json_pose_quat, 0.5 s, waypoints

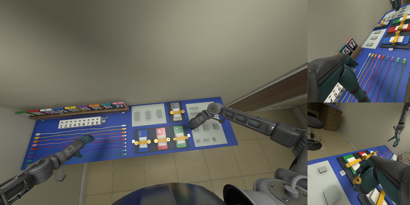R 288 -314 85, 0 0 -100, -42 91 0, 20, tips 15 28 124, 25 63 125, 6 63 125, -10 43 56. L 252 414 155, 0 0 -100, -82 57 0, 96, tips 15 12 123, 21 -106 124, 4 -106 125, -13 -107 122. Base. Head -9 69. Camera 215 -8 864, 36 -5 -93, -15 -99 0
{"right": {"position": [0.288, -0.314, 0.085], "rotation": [0.001, 0.213, -0.977, 0.000], "gripper": 0.020, "thumb": [0.015, 0.028, 0.124], "index": [0.025, 0.063, 0.125], "middle": [0.006, 0.063, 0.125], "ring": [-0.010, 0.043, 0.056]}, "left": {"position": [0.252, 0.414, 0.155], "rotation": [0.002, 0.465, -0.885, 0.000], "gripper": 0.096, "thumb": [0.015, 0.012, 0.123], "index": [0.021, -0.106, 0.124], "middle": [0.004, -0.106, 0.125], "ring": [-0.013, -0.107, 0.122]}, "base": [0.000, 0.000, 0.000], "head": [-0.151, 1.199]}

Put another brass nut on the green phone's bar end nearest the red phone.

{"right": {"position": [0.239, -0.200, 0.085], "rotation": [0.003, 0.428, -0.904, -0.004], "gripper": 0.005, "thumb": [0.016, 0.041, 0.120], "index": [0.023, 0.055, 0.123], "middle": [0.006, 0.059, 0.123]}, "head": [-0.153, 1.199]}
